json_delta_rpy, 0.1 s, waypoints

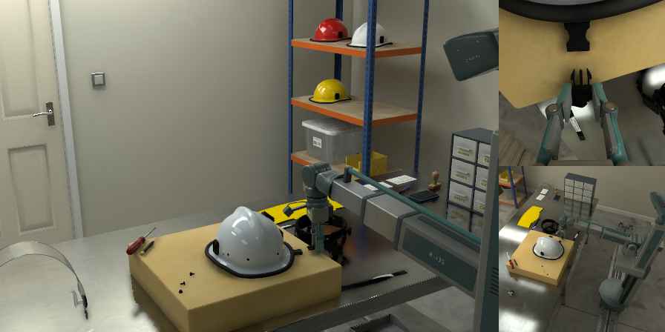R 729 47 127, -1 -3 -100, 95 -31 0, 26. Camera -733 1083 937, 84 -46 -30, -48 -87 -2

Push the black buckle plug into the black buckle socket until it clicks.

{"arm": {"position": {"x": 0.9, "y": 2.2, "z": -1.1}, "rotation": {"roll": 0.1, "pitch": 0.0, "yaw": 0.0}, "grip": 0.00}}
